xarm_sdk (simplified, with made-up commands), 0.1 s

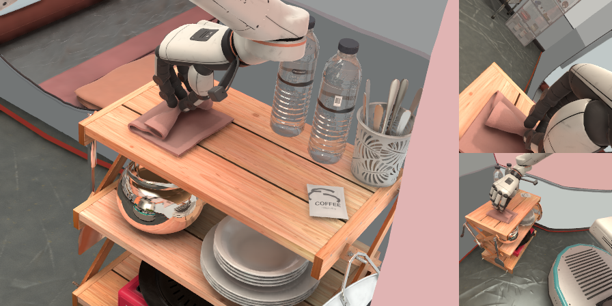R 517 543 553, 1 32 -95, -72 66 21, 0, tips 22 59 174, 30 81 178, 6 79 176, -18 77 173, -39 79 155. Camera 361 -549 1273, 18 78 -60, 98 -15 10
arm.set_servo_cartesian([517.4, 542.6, 552.9, 167.5, 13.6, -135.2])
arm.set_gripper_position(0)
arm.move_thumb(22.4, 59.3, 173.6)
arm.move_index(29.8, 81.1, 177.7)
arm.move_middle(6.2, 78.6, 176.4)
arm.move_ring(-17.8, 76.7, 172.8)
arm.move_little(-39.0, 79.3, 155.4)

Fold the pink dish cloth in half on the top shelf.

arm.set_servo_cartesian([523.8, 534.8, 542.0, 167.5, 13.5, -135.2])
arm.move_thumb(23.1, 65.1, 171.6)
arm.move_index(29.3, 74.9, 175.2)
arm.move_middle(6.2, 77.5, 175.8)
arm.move_ring(-17.8, 77.3, 172.8)
arm.move_little(-38.9, 79.3, 155.4)
